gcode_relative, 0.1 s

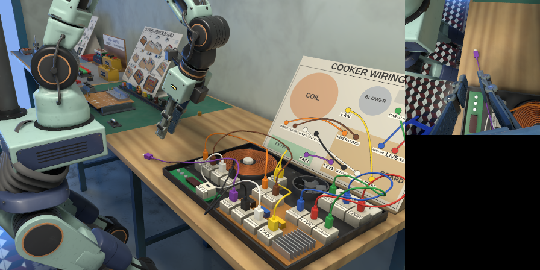R 230 -185 925, -11 48 -87, 95 32 6, 25. Base. Camera -195 -942 1257, 53 76 -38, 82 -58 0

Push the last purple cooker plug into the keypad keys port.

G91 G1 X3.6 Y8.8 Z-9.4 A1.0 B1.6 C-1.1 S24.9
